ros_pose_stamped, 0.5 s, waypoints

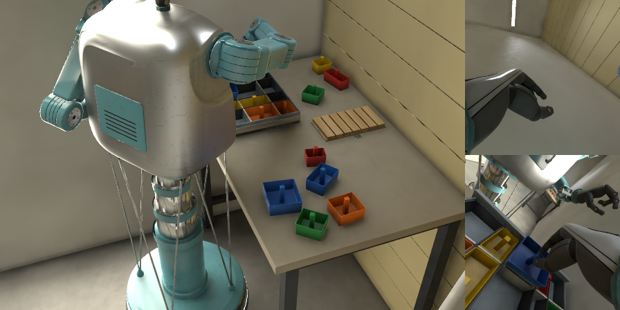R 420 92 109, -5 17 -98, -80 58 15, 1, tips 15 36 124, 16 59 125, 7 45 62. L 305 269 291, 99 -1 -10, -10 0 -99, 11, tips 15 -29 124, 15 -65 125, 6 -44 74. Base. Camera -900 -946 1107, 62 48 -62, 59 -81 -3
right_pose: {position: {x: 0.4199, y: 0.0920, z: 0.1092}, orientation: {x: -0.448, y: 0.889, z: 0.089, w: 0.015}}
right_gripper: {position: 0.0010}
right_thumb: {thumb_x: 0.0152, thumb_y: 0.0362, thumb_z: 0.1243}
right_index: {index_x: 0.0159, index_y: 0.0594, index_z: 0.1250}
right_middle: {middle_x: 0.0069, middle_y: 0.0450, middle_z: 0.0624}
left_pose: {position: {x: 0.3052, y: 0.2686, z: 0.2908}, orientation: {x: -0.524, y: 0.527, z: -0.476, w: 0.470}}
left_gripper: {position: 0.0107}
left_thumb: {thumb_x: 0.0148, thumb_y: -0.0287, thumb_z: 0.1244}
left_index: {index_x: 0.0151, index_y: -0.0652, index_z: 0.1254}
left_middle: {middle_x: 0.0059, middle_y: -0.0436, middle_z: 0.0738}
base: {forward: 0.0000, left: 0.0000, turn_left: 0.000}

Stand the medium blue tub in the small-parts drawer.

right_pose: {position: {x: 0.4149, y: 0.1063, z: 0.0715}, orientation: {x: -0.451, y: 0.893, z: -0.005, w: 0.006}}
right_gripper: {position: 0.0001}
right_thumb: {thumb_x: 0.0162, thumb_y: 0.0459, thumb_z: 0.1213}
right_index: {index_x: 0.0176, index_y: 0.0504, index_z: 0.1222}
right_middle: {middle_x: 0.0069, middle_y: 0.0450, middle_z: 0.0622}
left_pose: {position: {x: 0.3050, y: 0.2689, z: 0.2908}, orientation: {x: -0.524, y: 0.527, z: -0.476, w: 0.470}}
left_gripper: {position: 0.0109}
left_thumb: {thumb_x: 0.0151, thumb_y: -0.0293, thumb_z: 0.1244}
left_index: {index_x: 0.0149, index_y: -0.0649, index_z: 0.1254}
left_middle: {middle_x: 0.0058, middle_y: -0.0437, middle_z: 0.0740}
base: {forward: -0.0001, left: -0.0001, turn_left: 0.000}
